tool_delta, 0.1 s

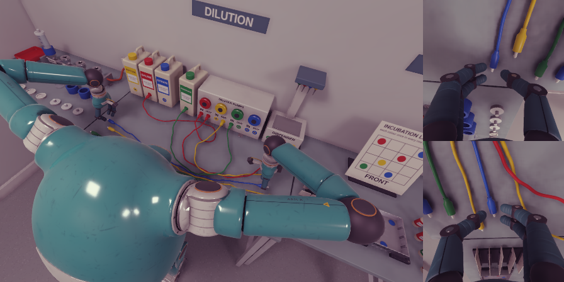R 282 740 417, 14 99 -1, 34 -3 94, 24, tips 0 -21 146, 12 20 147, -12 19 147. L -460 739 751, -9 99 10, -41 5 -91, 23, tips 0 21 145, 12 -20 147, -12 -20 147. Base. Camera 784, 6 76 64, 100 -8 0

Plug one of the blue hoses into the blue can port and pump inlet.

R504498503499500490499t500500500i500500500m500501500 L507500501501500506501t500500500i500500500m500499500
